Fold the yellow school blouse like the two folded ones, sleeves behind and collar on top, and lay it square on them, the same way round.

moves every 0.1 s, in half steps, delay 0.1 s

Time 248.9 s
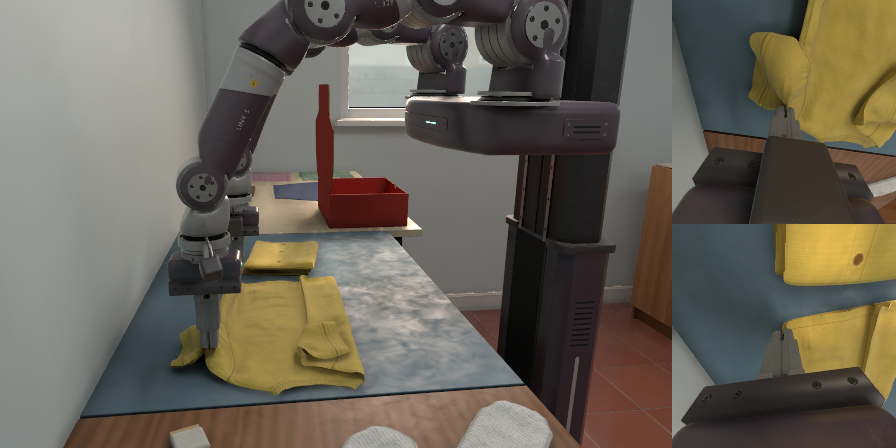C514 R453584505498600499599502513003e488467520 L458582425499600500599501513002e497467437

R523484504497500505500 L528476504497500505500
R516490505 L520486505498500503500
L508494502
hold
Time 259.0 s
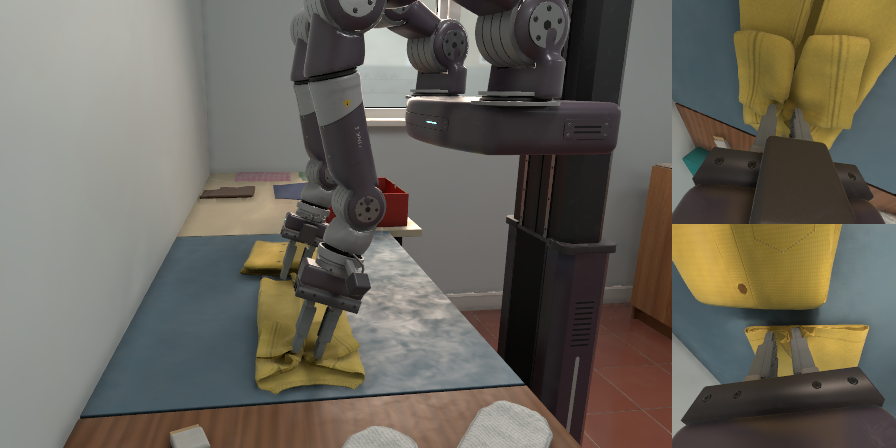C514 R480590509470594484594532511022e496467517 L492588429468594489594533511023e506466435

R511464504501500498503 L518460506501500498504
R517454507502500497500 L520450505502498497500
R520454509503502495504 L516452505501498494504
R520458509500508496500 L508458507504492493500
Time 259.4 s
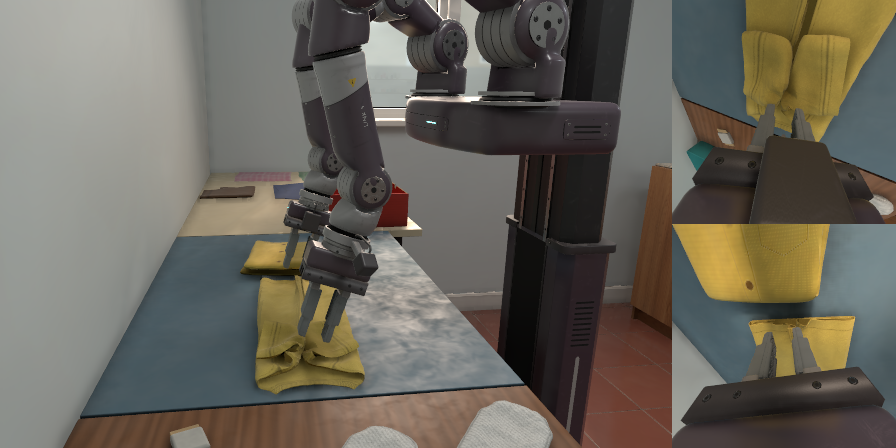C514 R482583510471595485595531511030e497461517 L495581430469595489594532512031e507459435

R520462509499512495505 L501462510508486491504
R519468511497514494500 L498468515509484492500
R519470511497516494503 L498472520509484492503
R517478510499516495500 L497480521508486493500
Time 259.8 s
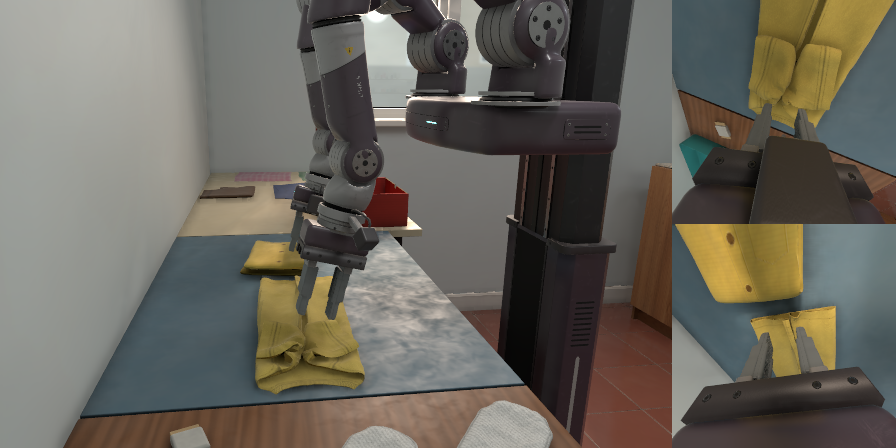C514 R486576511474595486596527504035e499452518 L495574432475596491594526521035e508449437

R517484507498514496500 L497486521506488494500
R511492504 L496492514
R505496503 L500496504501498498500
hold
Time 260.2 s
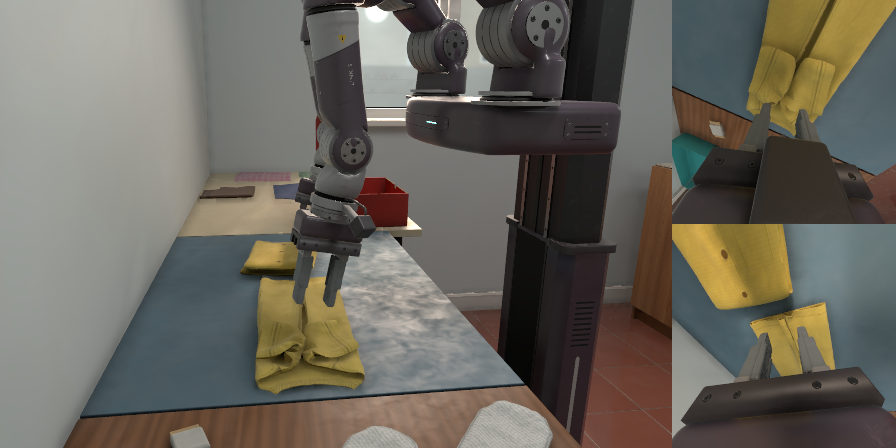C514 R489573513475596487597525494038e500448519 L494571435480598494593521530038e508446440

hold
hold
hold
R497500501504492498500 L504498509502494501500
R494502499506484497500 L504500516504486500500
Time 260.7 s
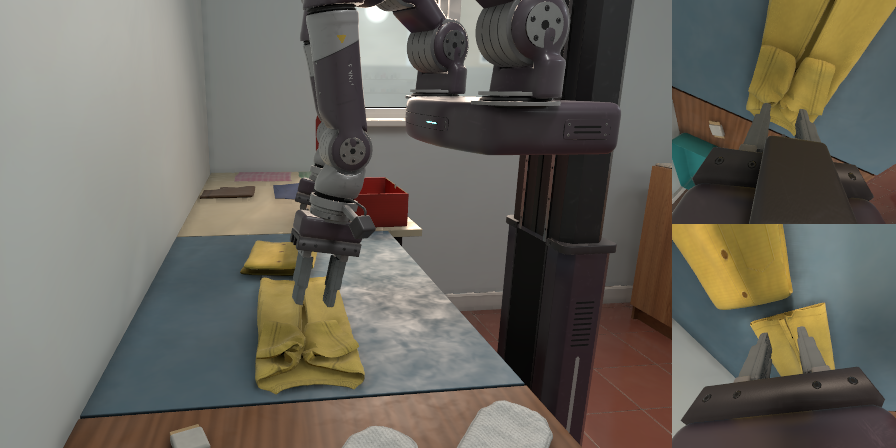C514 R489572513475596487597525495038e500448519 L494571435480598494593521530038e508446440

R492502498507478495500 L505500519505482499500
R492502498509476496500 L505500519505480499500
R491502499509474496500 L506500522505478499500
R489500498509472496500 L508500526505478499500
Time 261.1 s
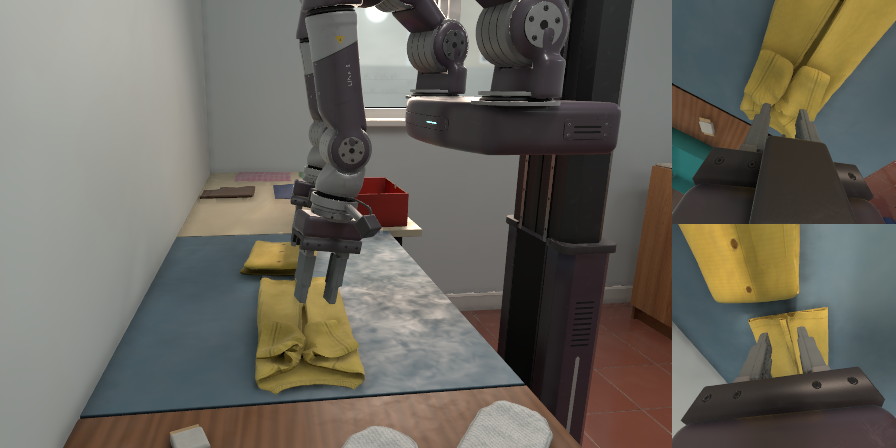C514 R487573512480597489597521510038e499448519 L495571439481598495589519542038e507446442

R489502498509470496500 L508500526505478499500
R489504498510468494500 L508500526507476500500
R488502497508466493500 L508500526508474498500
R488502497508466493500 L507500527508472498500
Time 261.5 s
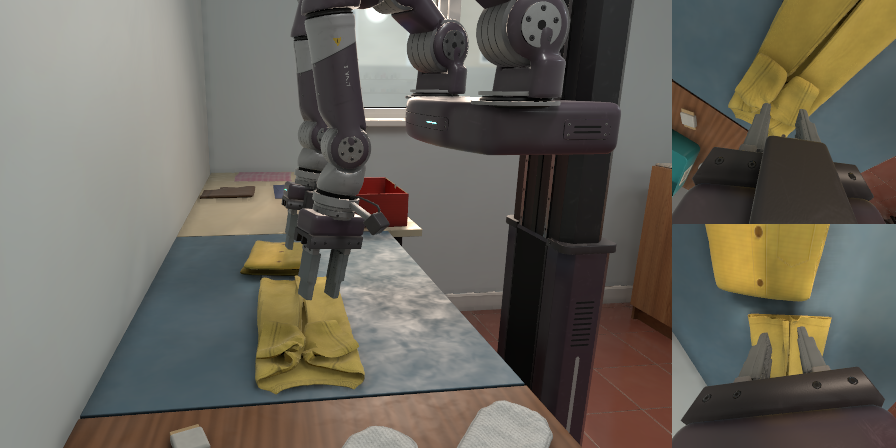C514 R485574512484598492594518529038e498448519 L496572443483598496582517555038e506446447

R486502496508466493500 L506500529505472499500
R489504496508464493500 L508500530505472499500
R486502496508464493500 L509500528506472497500
R488504497508464491503 L509500528506472497503
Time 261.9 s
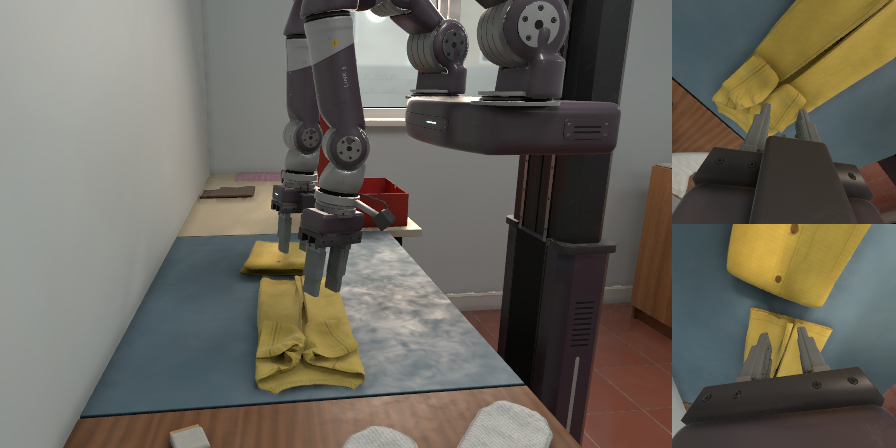C514 R481575511492600495582509556038e496449519 L497572450485599497567512573038e506446452

R486504496506464490500 L508500530506472497500
R486504496505462491500 L508500530506470497500
R486502496503462490500 L508500530506470497500
R486502496503462490500 L508500530505470496500
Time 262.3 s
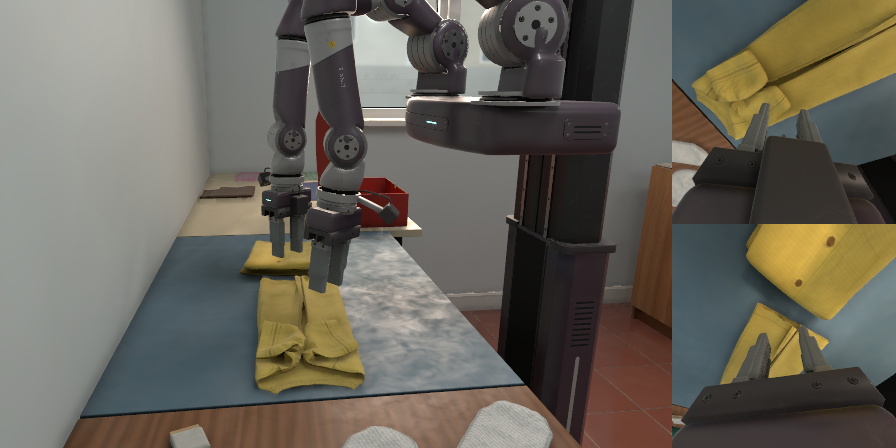C514 R478576510500600499564501577041e494451519 L499573456487599499550507586041e505446457

R489504496503464490500 L509500528505470496500
R487502495503464490500 L509500528504472498500
R488502497502464489500 L507500527504472498500
R488502497502466489500 L507500527504472498500
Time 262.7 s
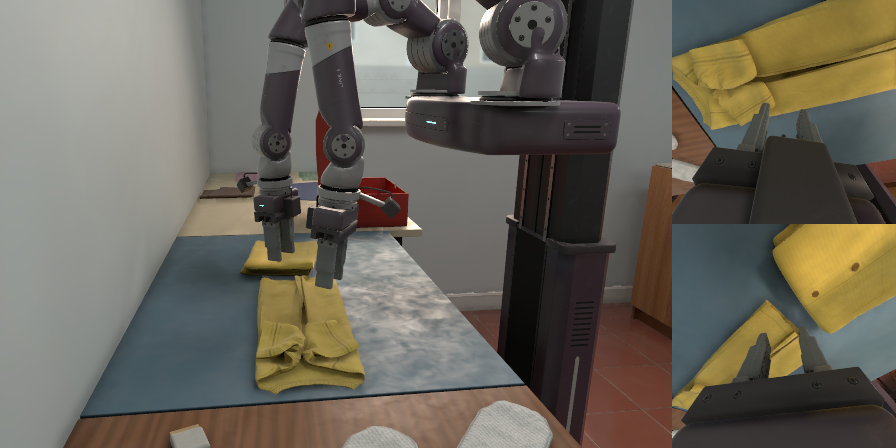C514 R475577509507600503541494591041e493454518 L500573462490599500530503595041e505446463

R488504497502468489500 L507500527504474498500
R489504496499468490500 L508500526504476498500
R490502497499470490500 L507500525502476497500
R489502498499470490500 L507500525502476497500
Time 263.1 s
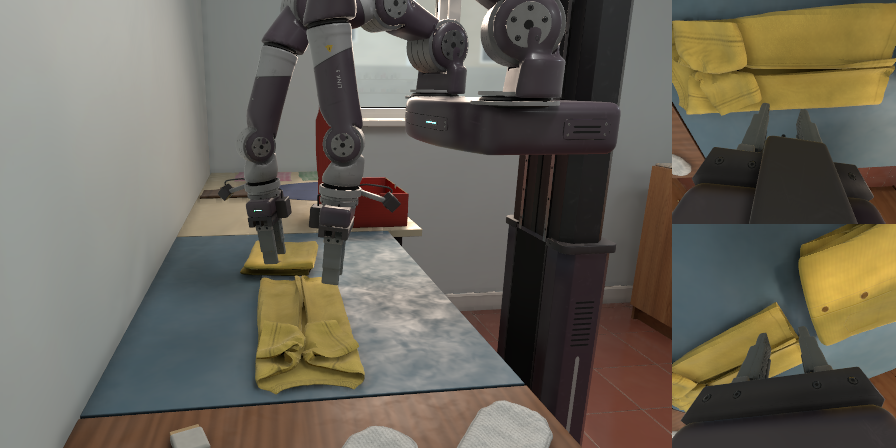C514 R472578508514599506517491598041e491458518 L502573468492600500511500599041e506447468

R489502498499472490500 L506500522502478497500
R490502497498476492500 L505500519502480497500
R492502498498478492500 L506500517502482497500
R494502499498480492500 L507500516501484498500
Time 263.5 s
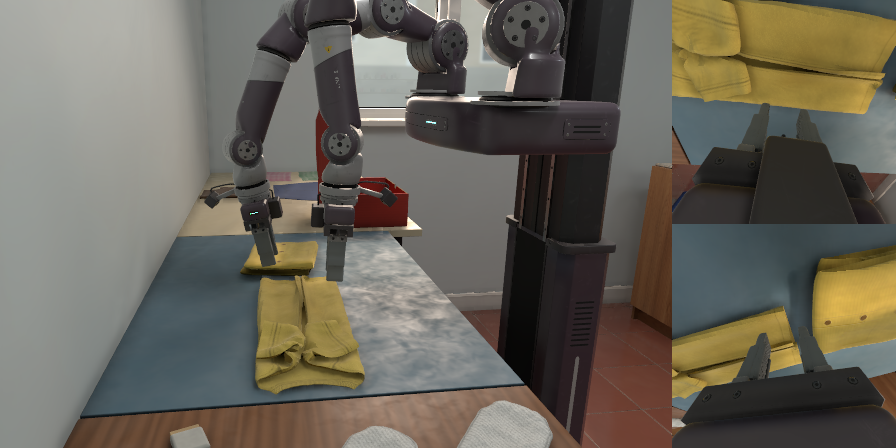C514 R470578507519598509496492600041e490462518 L502573472494600500494499600041e506447473

L506498510500490500500
R500498500500496500500
R503498499
hold
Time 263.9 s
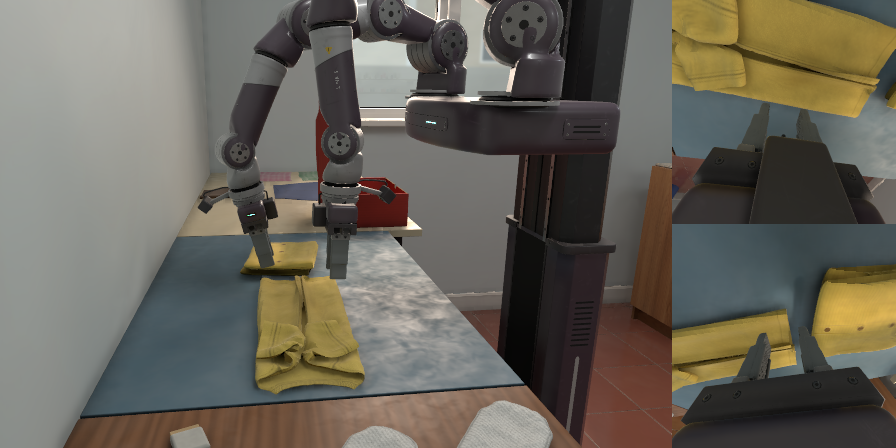C514 R469579507522597510486493599041e489465518 L503574474495600500486499599041e507447475

hold
hold
L500500500
hold
hold
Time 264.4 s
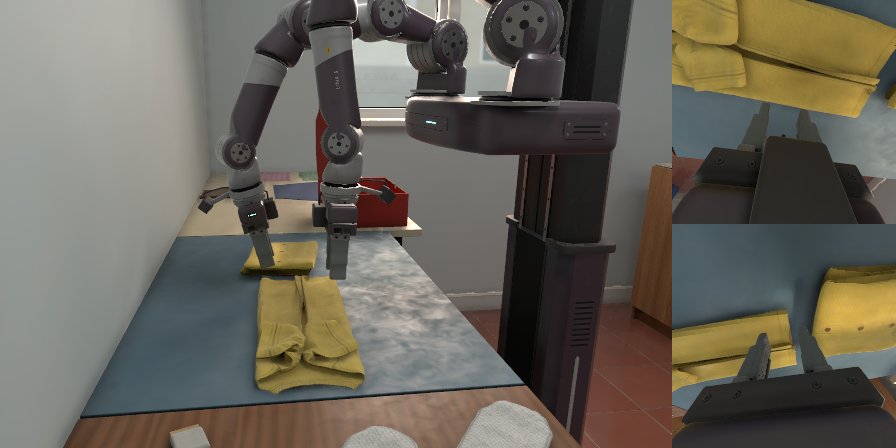C514 R469579507522597510486493599041e489465518 L503574474495600500487499599041e507447475

hold
R502498501
R502498504 L501500503 B500500502
R503498506 L500500504502502501500 B500500504
R502498508500502500500 L501498505 B501500505
R503498511500504500500 L500498507500502500500 B501499507
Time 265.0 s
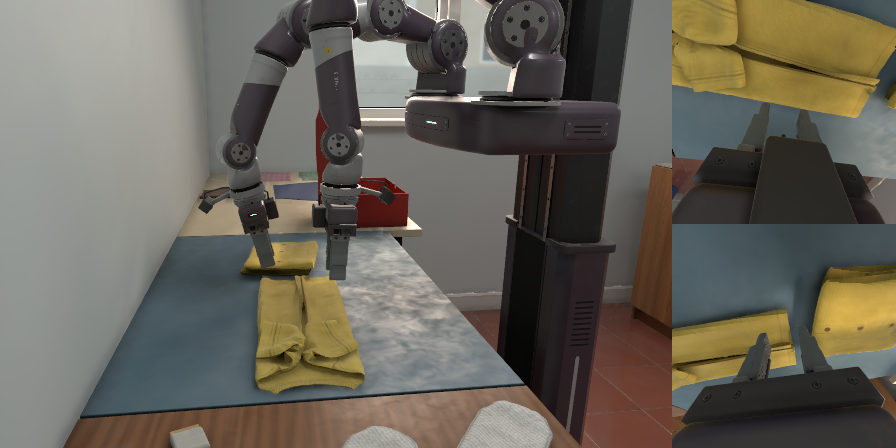C514 R469579507522597510485493599041e489464517 L503574474495600501487498599041e507447474

R504498514500504500500 L499498509500504500500 B501499509
R504498516500504500500 L499498513500506500500 B501499511
R507498520500506500500 L499498513500506500500 B502500512
R508498523500506500500 L499500513500506500500 B502499514
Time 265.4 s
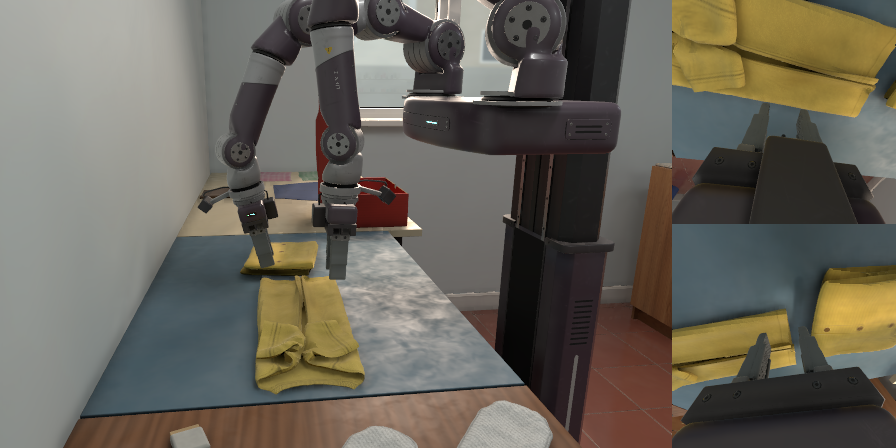C514 R469579507522597510486493599041e488463517 L503574475495600501487498599041e508447474

R505498524500506500500 L498500515500506500500 B502499515
R504498525500506500500 L499498518500506500500 B502499517
R507498527500508500500 L500498521500508500500 B502499518
R509498528500508500500 L498498520500508500500 B502499520
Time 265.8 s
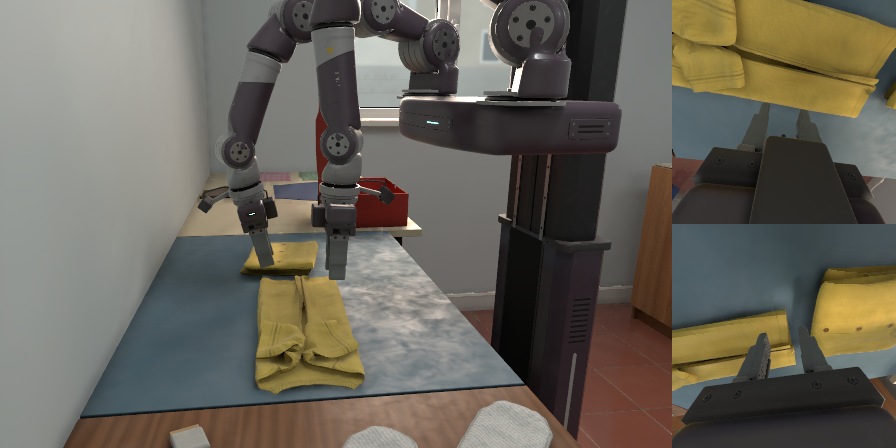C514 R468579508522597510486493599041e485462517 L503574475495600501487499599041e509447474

R510498531500508500500 L497498521500508500500 B502499521
R507498532502508501500 L497498521500508500500 B502499522
R508498535502510501500 L496498523500510500500 B503499522
R509498536500510500500 L498498524500510500500 B503499523
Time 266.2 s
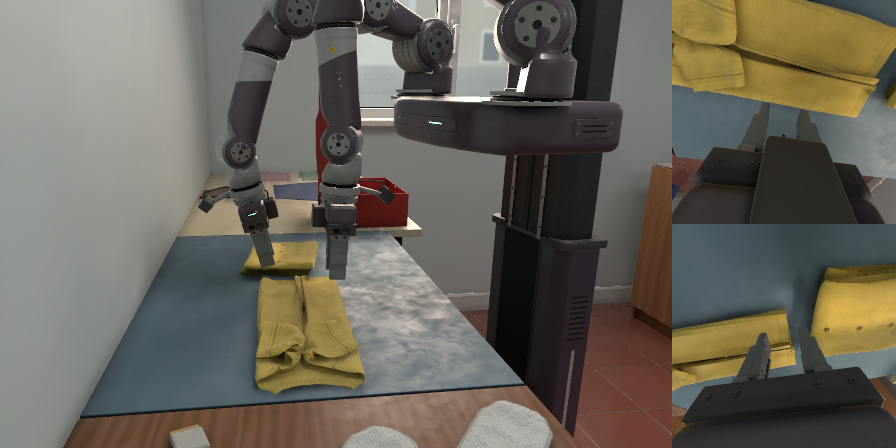C514 R469579508522597510486493599041e482460515 L503574475495600501487499599041e510447474

R509498536500510500500 L498500524502510501500 B503499524
R509498536500510500500 L498500524502510501500 B503498525
R510498538500510500500 L498498524500510500500 B503498525
R508498537500510500500 L497498526500510500500 B503499525
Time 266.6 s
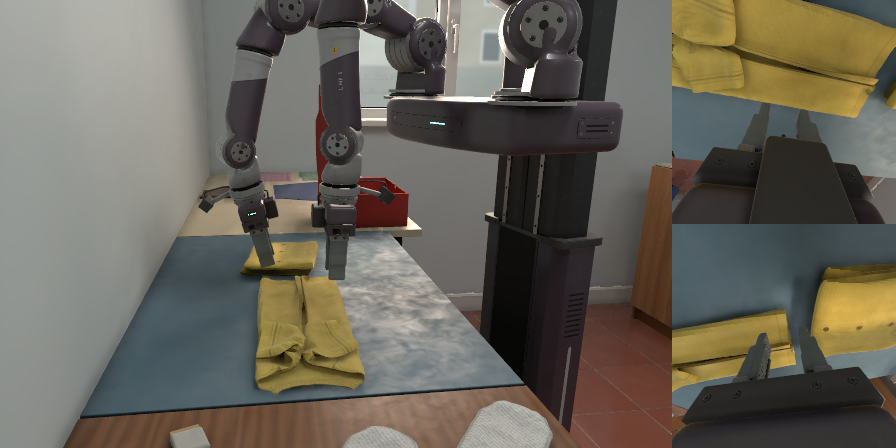C514 R469579508522597510487493599041e479459514 L502574475495600501487498599041e512448473

R508498537500510500500 L498498527500510500500 B503499525
R509498536502510501500 L499498525500510500500 B503498525
R511498537502510501500 L498500524500510500500 B503498525
R510498538500510500500 L497500526500510500500 B503499525
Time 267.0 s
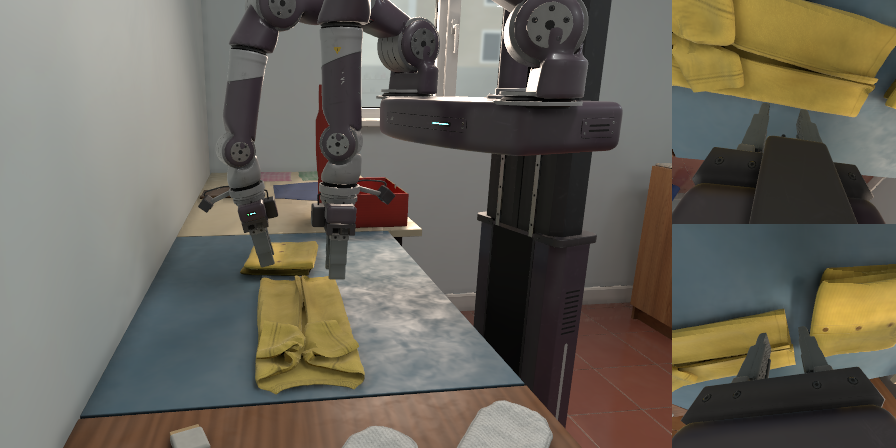C514 R469579508522597510487493599041e475457512 L503574475495600501487498599041e514448473

R509498536500510500500 L497498526500510500500 B502499524
R509498533500510500500 L499498522500510500500 B502499523
R509498533500508500500 L500498521499510502500 B503499523
R510498531502508501500 L499498522501508503500 B503499522
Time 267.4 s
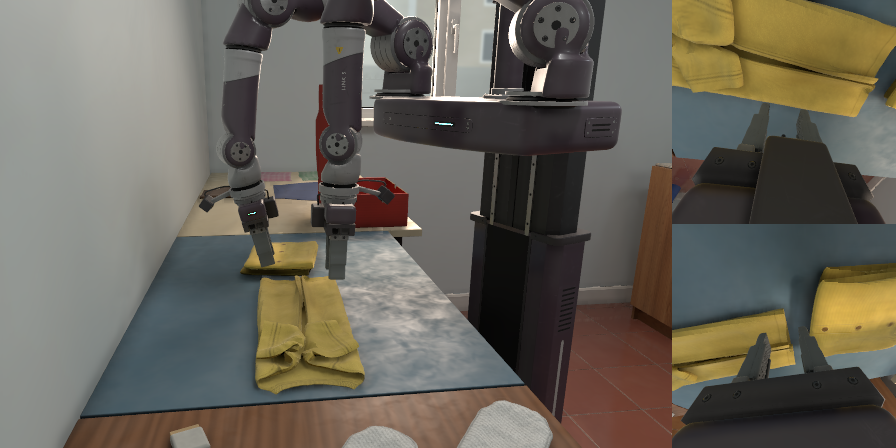C514 R469579508522597509487493599041e472456511 L503574475496600501488499599041e516448473

R508498530502508501500 L497498521500508500500 B502498521
R509498528500508500500 L498498520500508500500 B502499520
R507498527500508500500 L498498520500508500500 B502499518
R508498526501508498500 L499500518500506500500 B502499517
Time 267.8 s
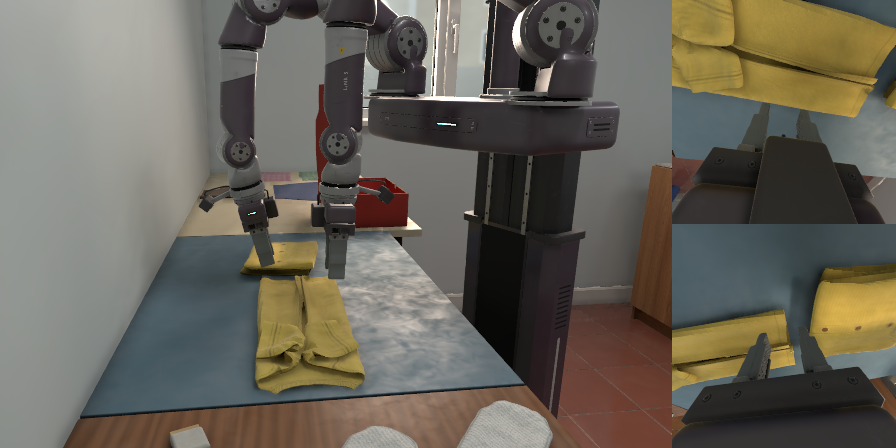C514 R469579508522597510487493599041e469455509 L502574475495600501487498599041e517448473

R508498523500506500500 L500500516500506500500 B502499516
R507498520500504500500 L501498514500506500500 B502499515
R506498517502504501500 L500498512500506500500 B502499513
R504498516502504501500 L500498512 B501499511
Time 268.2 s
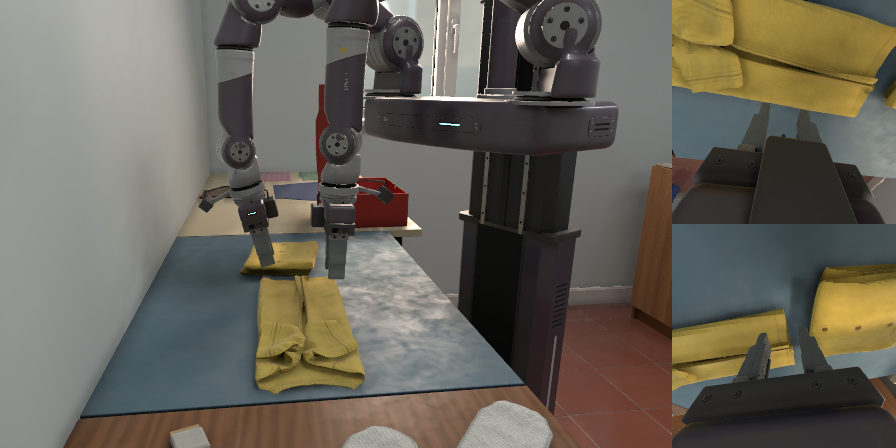C514 R469579508522597510487493599041e467455508 L502574475496600501487499599041e518448473

R505498515500504500500 L499498509502504501500 B501500509
R506498510500504500500 L500498507 B501500508
R505498507 L501498505500502500500 B501500506
R504498505 L502500504500502500500 B500499504
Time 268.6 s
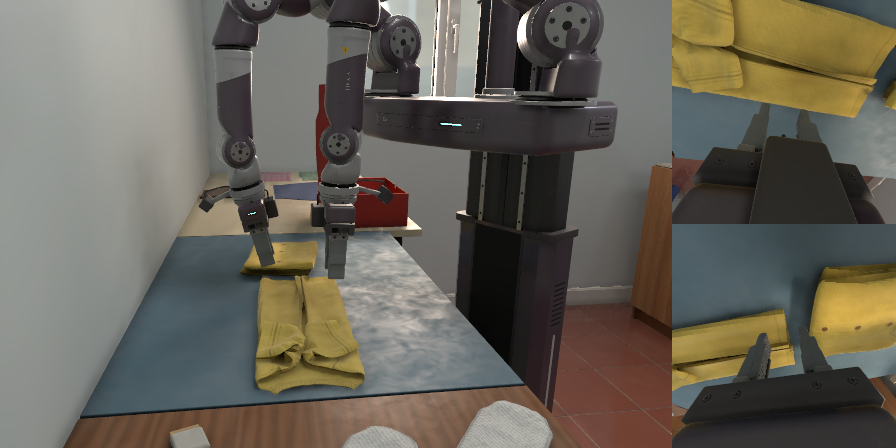C514 R469579508522597510487493599041e465455507 L502574475495600501487498599041e519448473

R502498504500502500500 B500500502
hold
hold
hold
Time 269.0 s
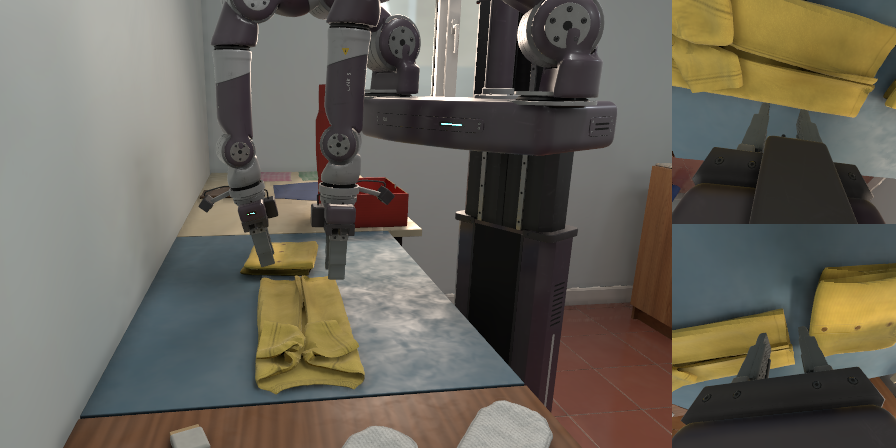C514 R469579509522597510487493599041e465455507 L502574475495600501487499599041e519449473

R504500498 L501500519
R504502498499502502500 L496502539499500497500
R504504498 L494504550
R504504498498502503500 L494506554499498497500
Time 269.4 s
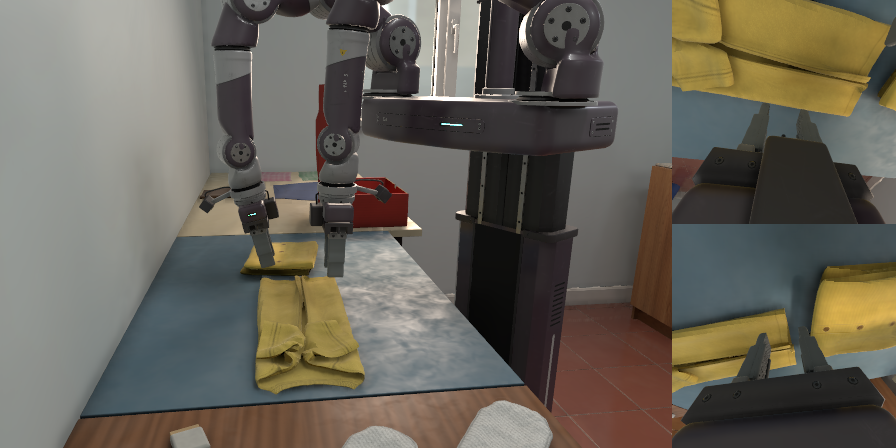C514 R469579508522597509488493599041e465455507 L502574480497600501487499599041e519449476

R503506495498504503500 L496508555499498497500
R503506495496504502500 L496510555499498497500
R505508496 L494512554499500497500
R505510496496502502500 L494514554499500497500
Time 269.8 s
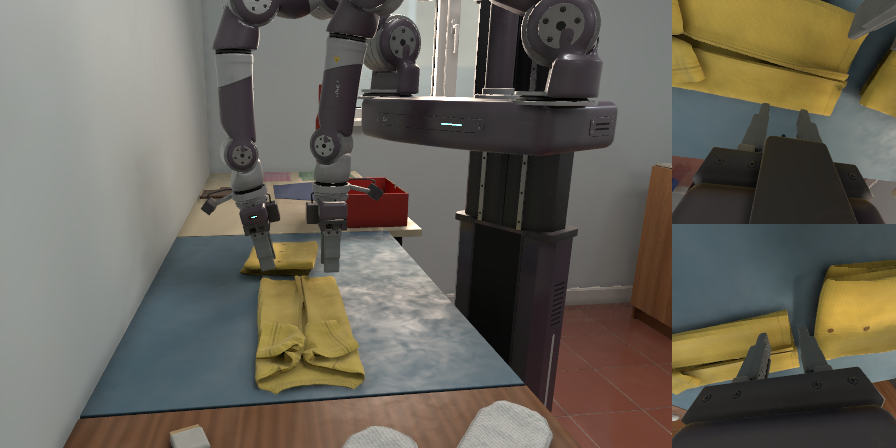C514 R469581507520598507490495599041e465456507 L500577492499600500486500599041e520452485

R503510495496504502500 L494514550498500499500
R504510498496504502500 L495516545
R504512498496504502500 L496518539497500501500
R505512496496504502500 L495522536497500501500
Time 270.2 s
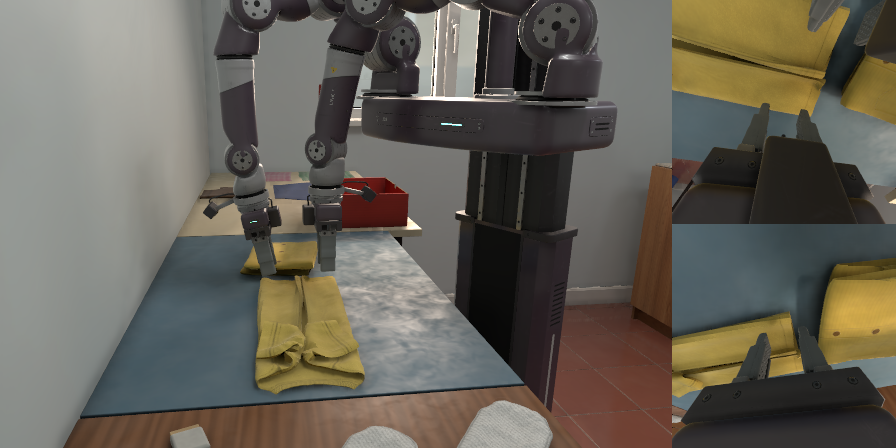C514 R470584507519598504492497600041e465458507 L498580502500600498486502599041e521457493

R506512497495502501500 L497524533496500500500
R507514500495502501500 L498526527
R507514500 L499526518
R507516500 L499526509500500500500
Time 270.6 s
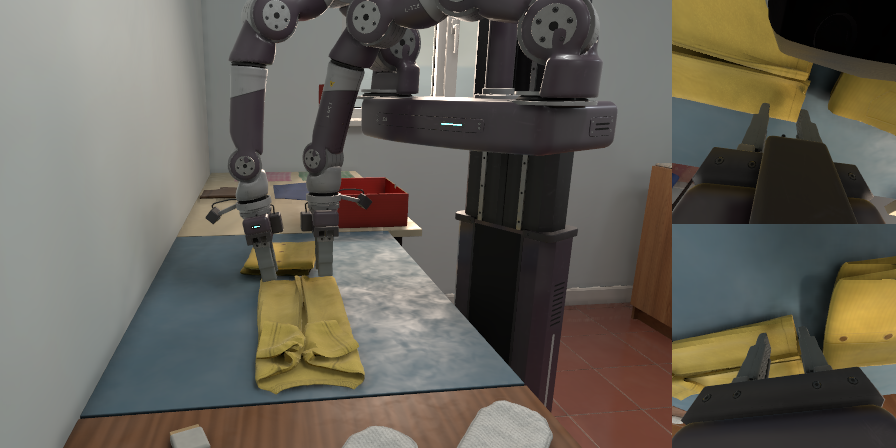C514 R470587506518598501495500600041e473462512 L497586509501600495486505599041e522464498

R503516499 L501524503
R503516499 L502522501
R503514499 L502518501
R504512500 L502514501
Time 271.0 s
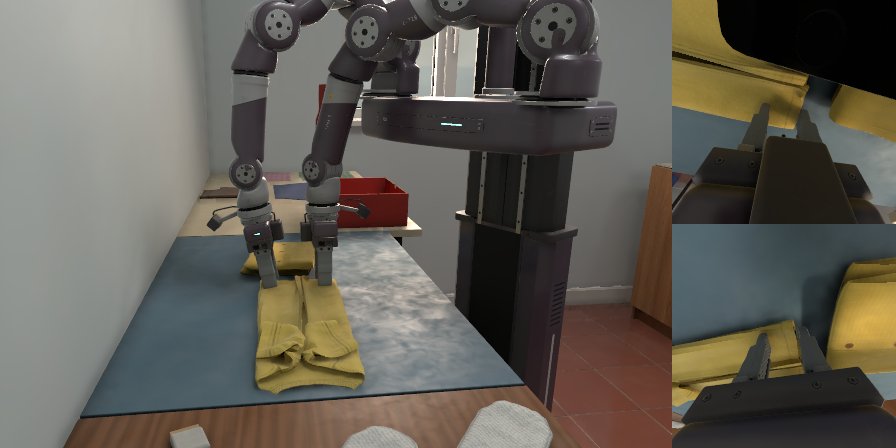C514 R470591506518598501495500600041e474466512 L497591510501600495486505599041e522470499

L503510499
R502502501
hold
R502502501500500500500
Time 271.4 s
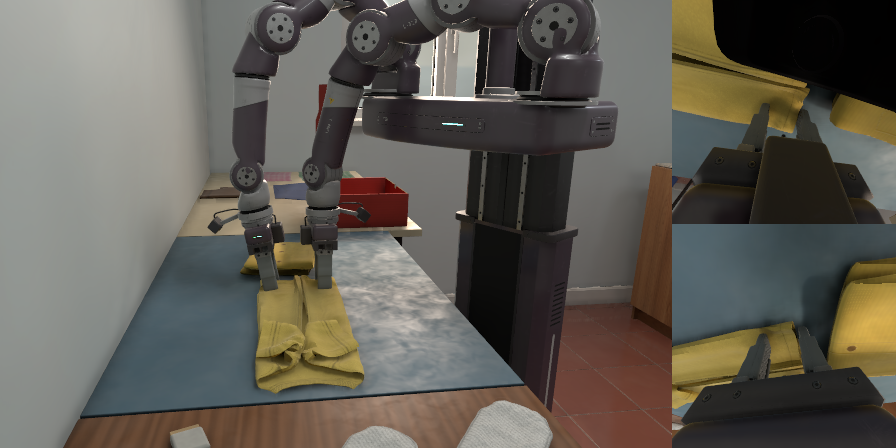C514 R470592506518598500495501600041e474468512 L497592510501600495486505599041e522472499

hold
hold
R503502499
hold
R503502499500500500495e513508505 L504502498500500500495
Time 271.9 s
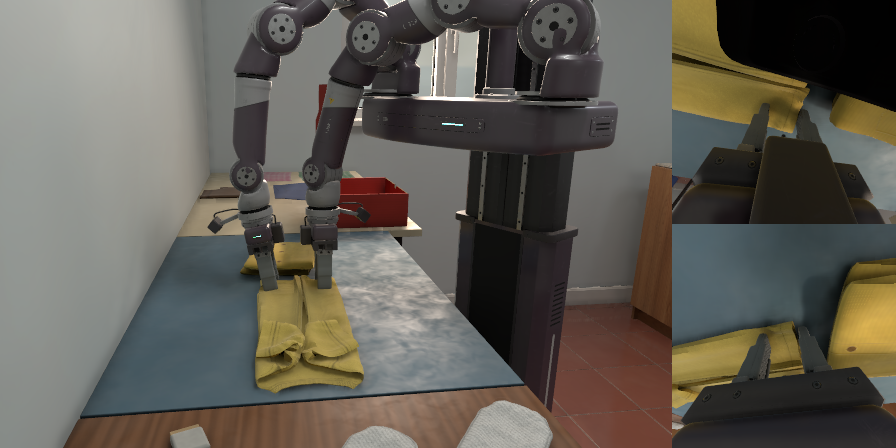C514 R470592506518598500495501600041e475468513 L497592510501600495486505599041e522472499

R504502498 L503502495
R503502495502500501493 L504502493500500500493
R504502493 L504504493
R502502492501500498494 L504504493502500501493
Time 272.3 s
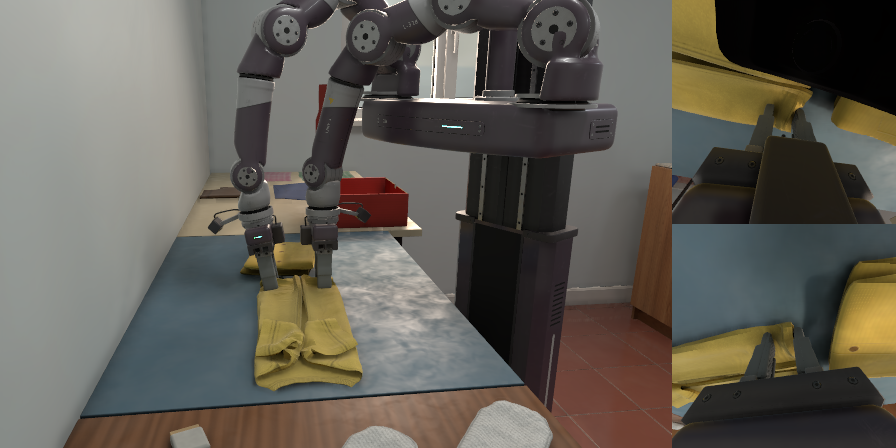C514 R471592505518598500495501600028e477469513 L497592509501600494486506599029e522472499

L505504491
R503504495500500500493 L503506490500500500494
R504504493 L503506490
R504504493502500501492 L505506491500500500492
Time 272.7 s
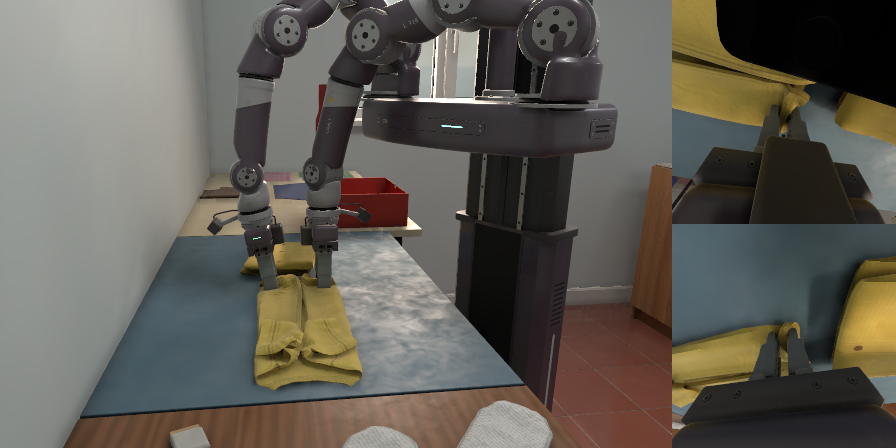C514 R471592504518598500495501600015e477469512 L497592508500600495486505599016e521472498

R502504492500500500492 L506506490500500500492
R502504492 L506506490501500498495
L505506491501500498495
hold
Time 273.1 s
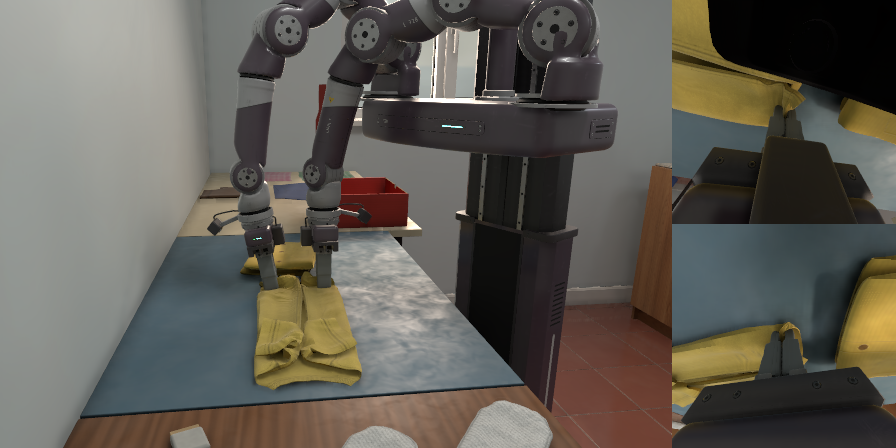C514 R471592503518598500495501600006e477469511 L497592507501600495486505599005e521471497

hold
hold
L505506496500500500490
hold
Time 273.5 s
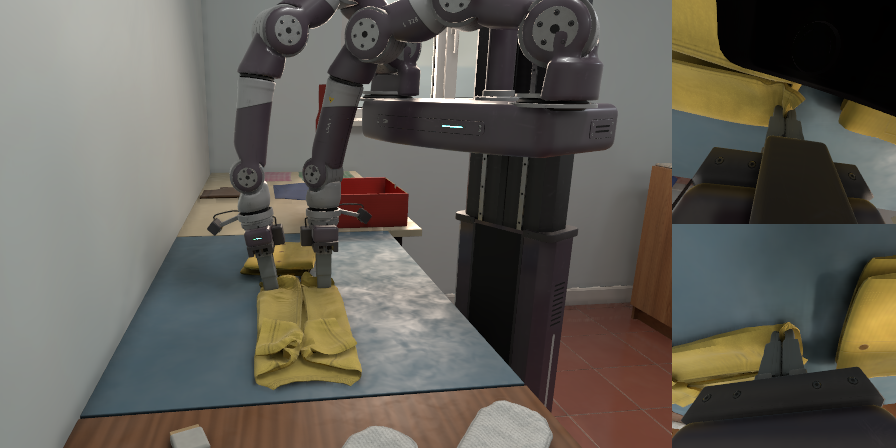C514 R471592503518598500495501600006e477469511 L497592507501600495486505599005e521471497

hold
R502498501502504501522
R502494504502508501531
R501490503499510502500
R501486503499510502506
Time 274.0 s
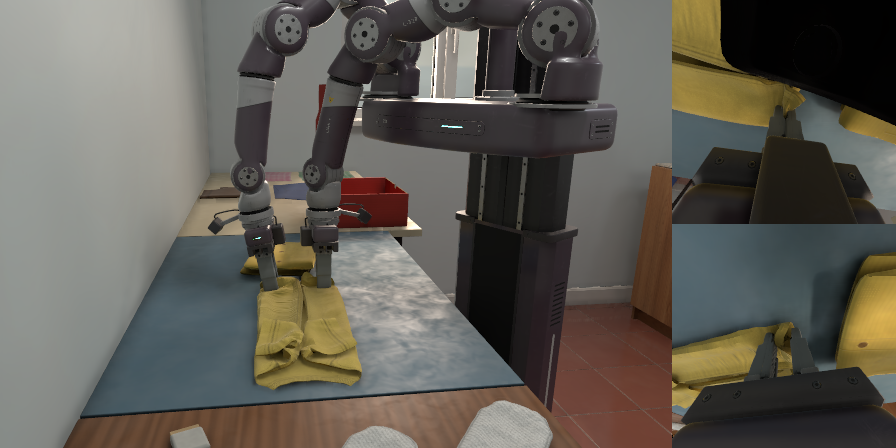C514 R471591503518598500497501600037e478468511 L497592507500600495485505599005e521471497

R502482504497512501500
R502480504497514501500
R501480505497514501500
R504480505497512501500
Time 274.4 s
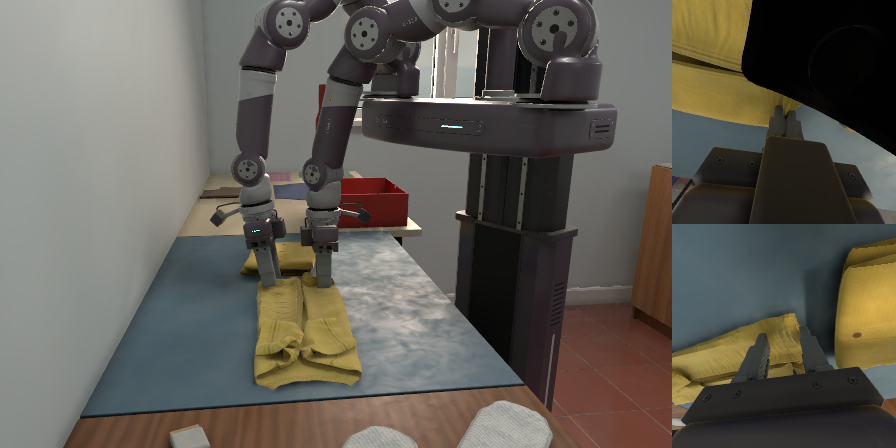C514 R471588504516599496506503600043e478465514 L497592507500600495485505599005e521471497

R503486502497508501500
hold
hold
hold
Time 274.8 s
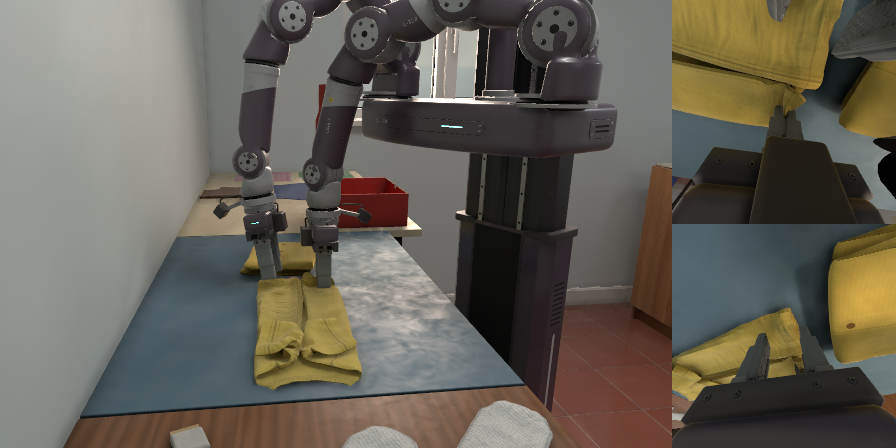C514 R471586505516599493513505599043e480462516 L497592507500600495485505599005e521471497

hold
hold
R501498498
hold
hold
R503498499
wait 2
R503504495502498501500
R504508489503496502500
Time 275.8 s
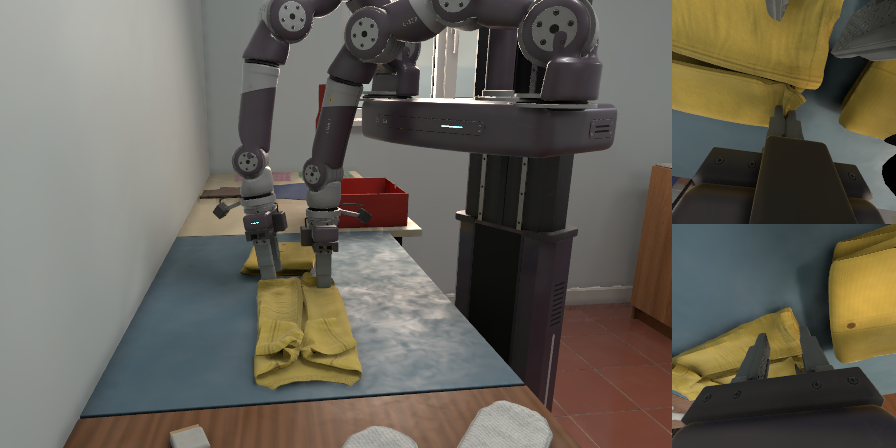C514 R471586505516599494512504599043e480462516 L497592507500600495485505599005e521471497

R503512488503494502500
R502514489503494502500
R501516494502496501500
R504516498
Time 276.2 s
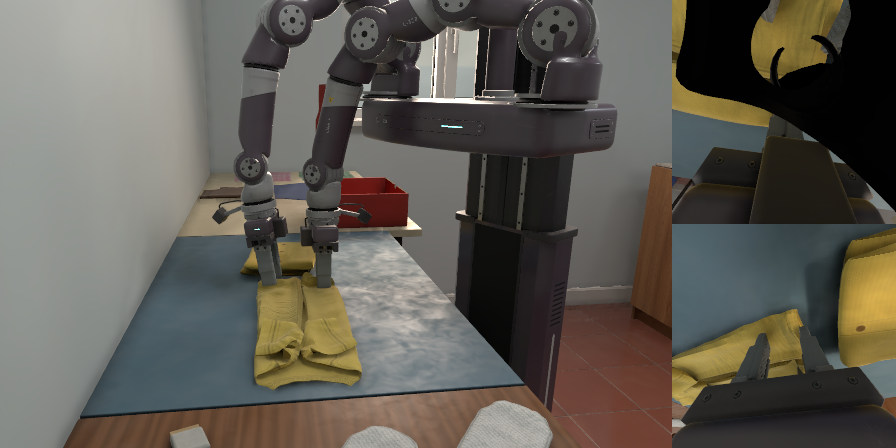C514 R471588503515599496509502600043e479465512 L497592507500600495485505599005e521471497

R501514498500498500500
R501514498
R501508498502498501500
hold
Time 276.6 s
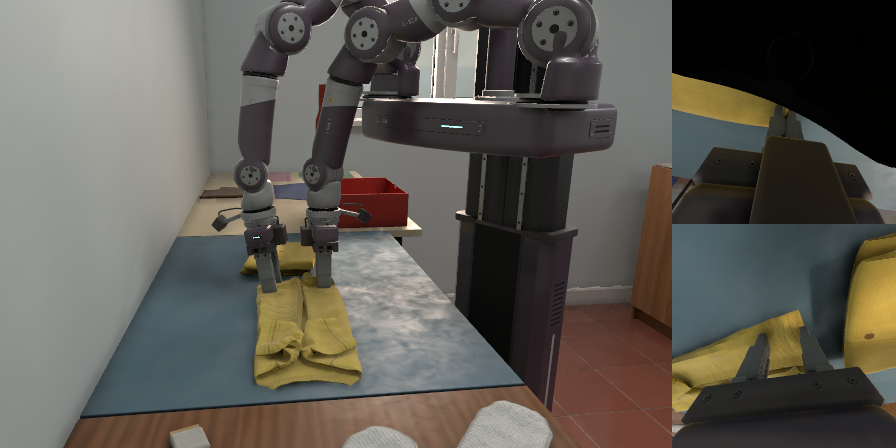C514 R471592502515599497507502600043e479468512 L497592507500600495485505599005e521471497

hold
hold
R501502498498500499495
R502502497498500499490
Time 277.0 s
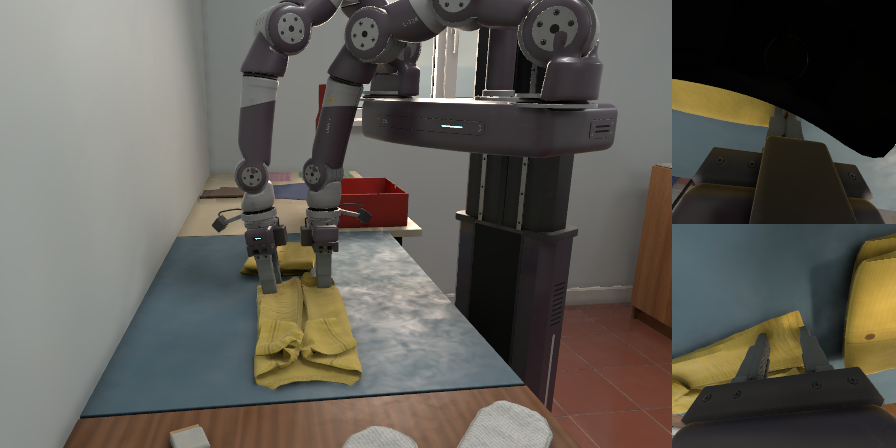C514 R471592502515599498507501600043e479468511 L497592507500600495485505599005e521471497

R503502495
R501504494500500500490
R501504494
R501504494500500500494
